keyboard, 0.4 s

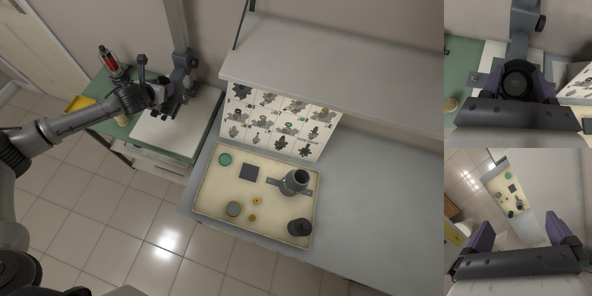R 144 107 308, -12 99 12, 61 -2 79, 94. L -213 589 504, 28 57 77, 94 0 -34, 54. Base. Head 24 66. Camera 818, 0 91 41, 100 0 0

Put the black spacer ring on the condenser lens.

L> z12
